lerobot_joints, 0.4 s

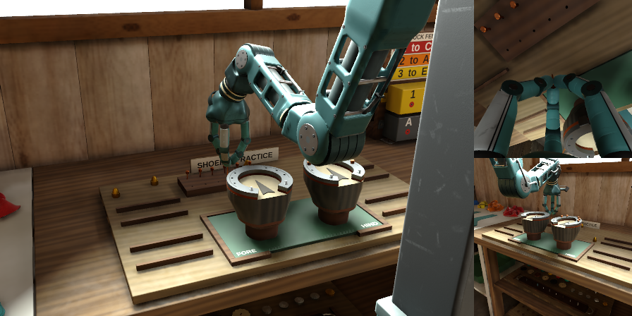R joints -5 16 99 15 -77 159, 523 64 999, 1 0 -100, -89 -46 -1, 3, tips 0 -9 151, 8 5 152, -10 6 152. Torso joints 836. Base. Camera -417 442 1417, 85 -36 -38, -39 -92 0
{"j1.pos": -4.8, "j2.pos": 15.9, "j3.pos": 98.7, "j4.pos": 14.9, "j5.pos": -76.8, "j6.pos": 158.6, "grip.pos": 2, "thumb_x.pos": 0.0, "thumb_y.pos": -8.7, "thumb_z.pos": 151.4, "index_x.pos": 8.2, "index_y.pos": 4.7, "index_z.pos": 152.1, "middle_x.pos": -9.7, "middle_y.pos": 5.6, "middle_z.pos": 151.6, "t1.pos": 836.1, "forward.pos": 0.0, "left.pos": 0.0, "turn_left.pos": 0.0}

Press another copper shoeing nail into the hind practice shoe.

{"j1.pos": 5.1, "j2.pos": 7.1, "j3.pos": 119.2, "j4.pos": 20.3, "j5.pos": -91.0, "j6.pos": 154.0, "grip.pos": 0, "thumb_x.pos": 0.0, "thumb_y.pos": 2.3, "thumb_z.pos": 145.1, "index_x.pos": -7.8, "index_y.pos": -4.5, "index_z.pos": 142.0, "middle_x.pos": 5.5, "middle_y.pos": -2.9, "middle_z.pos": 141.6, "t1.pos": 836.1, "forward.pos": 0.2, "left.pos": 0.0, "turn_left.pos": 0.0}
